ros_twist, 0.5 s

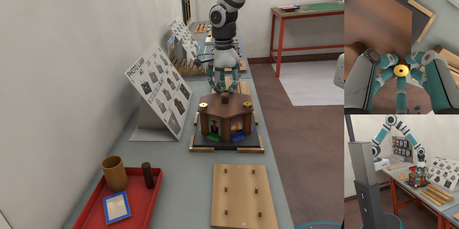R 335 -401 137, 0 0 -100, -72 -70 0, 33, tips 0 -24 146, 23 -7 147, 14 20 146, -15 20 147, -23 -8 146. Base. Camera 608 387 502, -8 -87 -48, -98 15 -12

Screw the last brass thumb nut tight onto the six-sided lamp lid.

twist: {linear: {x: -0.001, y: 0.000, z: 0.000}, angular: {x: 0.00, y: 0.02, z: 2.00}}
gripper: {position: 0.033}
thumb: {thumb_x: 0.000, thumb_y: 0.000, thumb_z: 0.000}
index: {index_x: 0.000, index_y: 0.000, index_z: 0.000}
middle: {middle_x: 0.000, middle_y: 0.000, middle_z: 0.000}
ring: {ring_x: 0.000, ring_y: 0.000, ring_z: 0.000}
little: {little_x: 0.000, little_y: 0.000, little_z: 0.000}
cmd_vel: {linear: {x: 0.000, y: 0.000}, angular: {z: 0.000}}
